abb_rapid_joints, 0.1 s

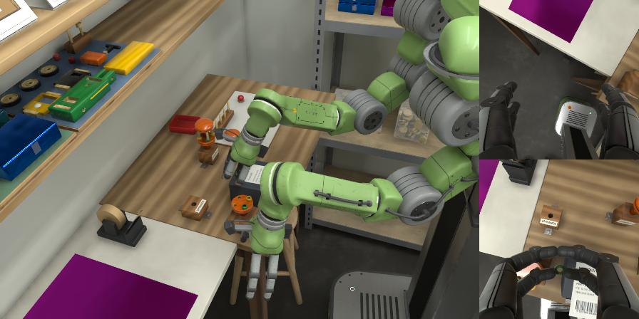R joints -35 -2 52 68 126 119 -103, 544 52 136, 42 1 -91, 6 -100 1, 0, tips 18 -8 130, 18 5 130, -18 14 130, -18 -13 130. L joints 24 -41 84 77 133 133 -147, 431 343 151, 25 7 -97, 26 -96 0, 126, tips 18 74 147, 18 -74 147, -18 -74 147, -18 74 147. Torso joints 793. Base. Camera 304 907 979, 18 -73 -66, -98 -18 -7
T_ROB_R: MoveAbsJ [-34.6,-2.0,52.4,67.8,126.2,119.2,-103.3], vmax, fine, tool0;
T_ROB_R: g_MoveTo 0.0;
T_ROB_R: Set_thumb [18.4,-8.2,130.0];
T_ROB_R: Set_index [18.4,4.8,130.3];
T_ROB_R: Set_middle [-18.4,13.8,130.1];
T_ROB_R: Set_ring [-18.4,-12.8,130.4];
T_ROB_L: MoveAbsJ [23.9,-40.9,83.8,76.9,133.3,132.8,-146.6], vmax, fine, tool0;
T_ROB_L: g_MoveTo 126.1;
T_ROB_L: Set_thumb [18.4,74.0,146.6];
T_ROB_L: Set_index [18.4,-74.1,146.5];
T_ROB_L: Set_middle [-18.4,-74.1,146.5];
T_ROB_L: Set_ring [-18.4,74.1,146.5];
Set_torso [793.3];
Set_base [0.0,0.0,0.0];

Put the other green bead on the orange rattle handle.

T_ROB_R: MoveAbsJ [-38.7,1.2,50.6,65.6,125.5,118.5,-99.2], vmax, fine, tool0;
T_ROB_R: g_MoveTo 0.1;
T_ROB_R: Set_thumb [18.4,-6.7,129.4];
T_ROB_R: Set_index [18.4,2.8,129.2];
T_ROB_R: Set_middle [-18.4,11.6,129.0];
T_ROB_R: Set_ring [-18.4,-10.8,129.3];
Set_base [0.1,0.0,0.0];
